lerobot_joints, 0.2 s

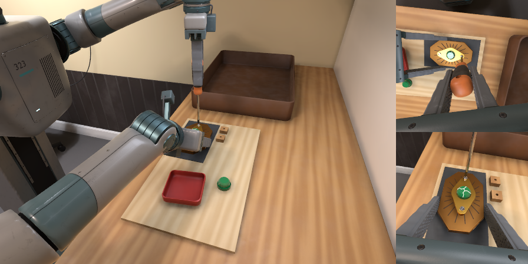R joints 76 51 -79 116 -82 45 -21, 583 -67 829, 16 76 -63, 98 -20 0, 88. L joints 109 13 -84 84 -72 101 -104, 599 -1 994, 0 0 -100, -4 100 0, 33. Torso joints 522. Base. Camera 674 -622 1256, -10 81 -58, 99 11 -2
{"right_j1.pos": 76.4, "right_j2.pos": 50.6, "right_j3.pos": -78.8, "right_j4.pos": 115.5, "right_j5.pos": -81.9, "right_j6.pos": 45.0, "right_j7.pos": -20.7, "right_grip.pos": 68, "left_j1.pos": 109.0, "left_j2.pos": 13.3, "left_j3.pos": -84.4, "left_j4.pos": 84.0, "left_j5.pos": -72.4, "left_j6.pos": 101.3, "left_j7.pos": -104.5, "left_grip.pos": 26, "t1.pos": 522.1, "forward.pos": 0.0, "left.pos": 0.0, "turn_left.pos": 0.0}

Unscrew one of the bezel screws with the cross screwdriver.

{"right_j1.pos": 76.5, "right_j2.pos": 50.5, "right_j3.pos": -78.9, "right_j4.pos": 115.6, "right_j5.pos": -82.1, "right_j6.pos": 45.1, "right_j7.pos": -20.4, "right_grip.pos": 61, "left_j1.pos": 107.4, "left_j2.pos": 13.0, "left_j3.pos": -82.4, "left_j4.pos": 84.0, "left_j5.pos": -74.1, "left_j6.pos": 102.8, "left_j7.pos": -133.4, "left_grip.pos": 0, "t1.pos": 522.5, "forward.pos": 0.0, "left.pos": 0.0, "turn_left.pos": 0.0}
